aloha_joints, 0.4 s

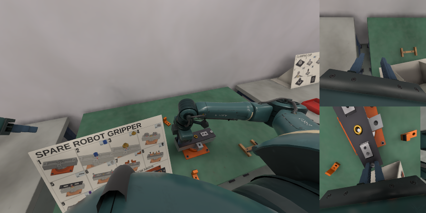R joints 59 55 -78 127 -112 89 167, 338 -195 952, 0 1 -100, -99 13 1, 12. L joints 106 85 -104 114 -94 62 13, 467 376 1104, 47 -15 -87, -30 -95 1, 48. Torso joints 493. Base. Head -17 43. Camera 109 -24 1426, 70 -22 -68, -29 -96 0
[1.855, 1.478, -1.816, 1.988, -1.638, 1.090, 0.233, 0.43, 1.026, 0.964, -1.360, 2.211, -1.953, 1.550, 2.922, 0.11, 0.493, 0.000, 0.000, 0.000, -0.299, 0.749]

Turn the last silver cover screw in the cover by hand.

[1.855, 1.478, -1.816, 1.988, -1.638, 1.090, 0.232, 0.43, 1.058, 0.965, -1.393, 2.213, -1.947, 1.545, 2.464, 0.25, 0.493, 0.000, 0.000, 0.000, -0.298, 0.749]
